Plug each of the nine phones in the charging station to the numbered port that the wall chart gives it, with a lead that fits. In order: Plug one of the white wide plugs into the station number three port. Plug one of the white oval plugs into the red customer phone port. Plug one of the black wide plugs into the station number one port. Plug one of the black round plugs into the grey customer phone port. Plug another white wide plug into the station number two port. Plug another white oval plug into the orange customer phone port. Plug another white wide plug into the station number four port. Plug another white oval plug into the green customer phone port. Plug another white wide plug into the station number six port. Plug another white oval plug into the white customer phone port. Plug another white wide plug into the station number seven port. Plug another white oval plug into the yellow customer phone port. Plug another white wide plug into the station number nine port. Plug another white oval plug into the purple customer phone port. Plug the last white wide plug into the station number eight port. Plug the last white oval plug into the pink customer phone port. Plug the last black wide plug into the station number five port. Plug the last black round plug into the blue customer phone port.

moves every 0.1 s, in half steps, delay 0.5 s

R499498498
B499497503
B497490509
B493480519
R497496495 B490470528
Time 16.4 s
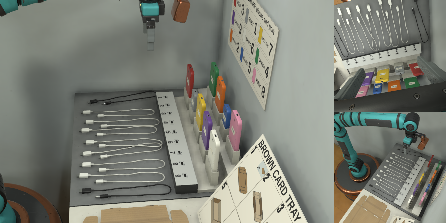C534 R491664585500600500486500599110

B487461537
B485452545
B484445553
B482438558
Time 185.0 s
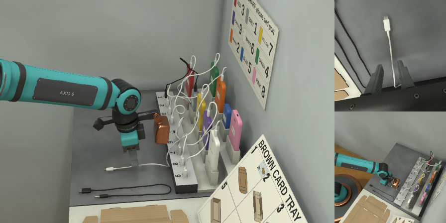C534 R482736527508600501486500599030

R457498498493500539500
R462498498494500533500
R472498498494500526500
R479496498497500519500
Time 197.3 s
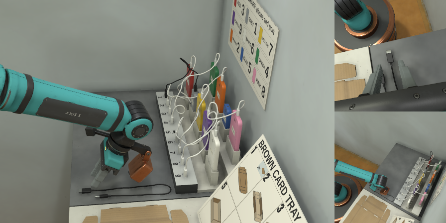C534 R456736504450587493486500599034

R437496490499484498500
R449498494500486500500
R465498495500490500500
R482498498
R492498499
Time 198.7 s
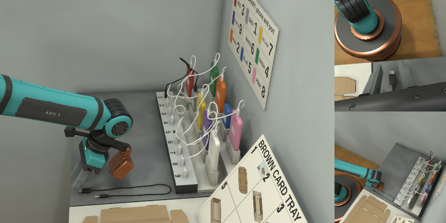C534 R443736503452587487474500597034

R496526491
R495524496
R494514499
hold
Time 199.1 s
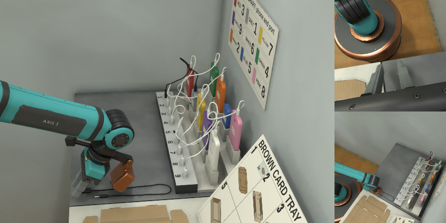C534 R444739493450586492484500599029

hold
R499498498499500498471
hold
hold
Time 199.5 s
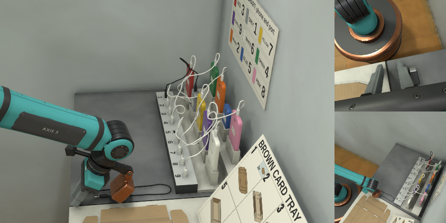C534 R444744491450586493485500599029

hold
hold
hold
R504474509502500499534
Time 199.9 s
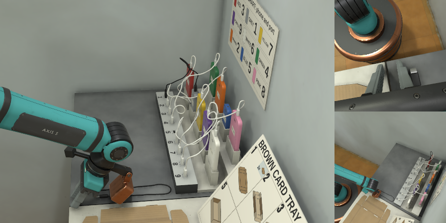C534 R443745491450586492485500599006

R510452522
R523450543
R530470557
R530488557
R523494543
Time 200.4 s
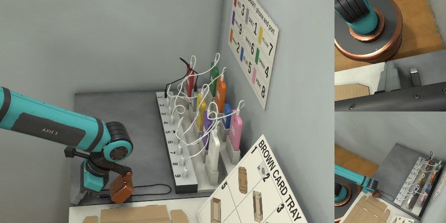C534 R444744492451587492485500599010

R510496522
hold
hold
hold
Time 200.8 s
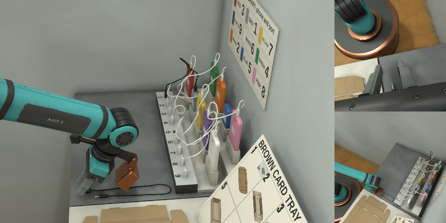C534 R449737501451587492485500599034

R501512502501502502495
R504524502
R504532502
R500528500
R494522499
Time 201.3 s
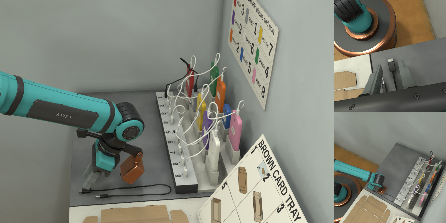C534 R450737503451587493485500599034

R494516499
R494510499
hold
hold
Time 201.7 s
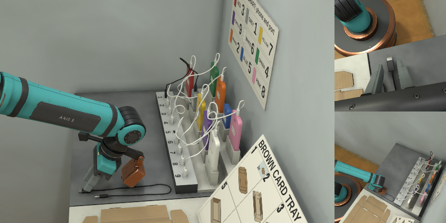C534 R451741504450586493486500599029

R500498500500500500471
hold
hold
hold
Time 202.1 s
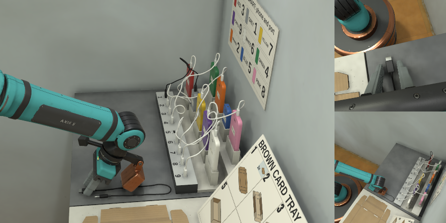C534 R450745504450586493486500599029

hold
hold
R504478499500500490500
R512458504502500479500
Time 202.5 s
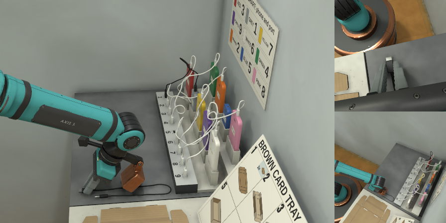C534 R450745504450586493486500599015

R525444514504500468500
R536446526507500461500
R550460543506500457500
R558472555506500457500
R562480564506500457500
R561482567508500455500
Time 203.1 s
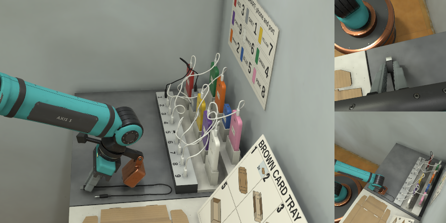C534 R452739504459591494486500599015

R560482565508500455500
R560482565507500454500
R562482564507500454500
R561480567508500455500
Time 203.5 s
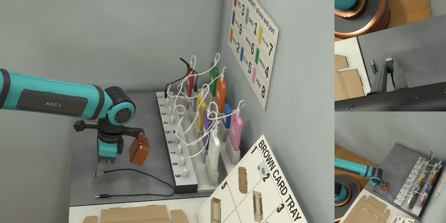C534 R462733513484599497486500599015

R560478565508500455500
R562478564508500455500
R562478564507500454500
R563478566507500454500
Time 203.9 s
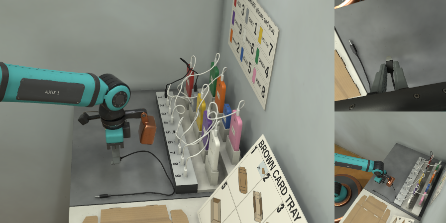C534 R474730525511599501486501599015

R560478565507498454500
R560478565508498455500
R563484566508500455500
R564492567508500455500
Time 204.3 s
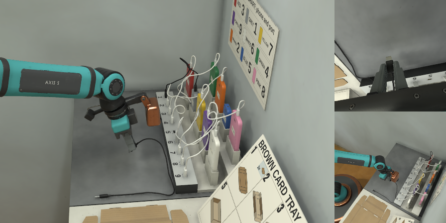C534 R485727537537593505486500599015

R565506572508500455500
R565516572506498457500
R559522566507498461500
R551522555506500467500
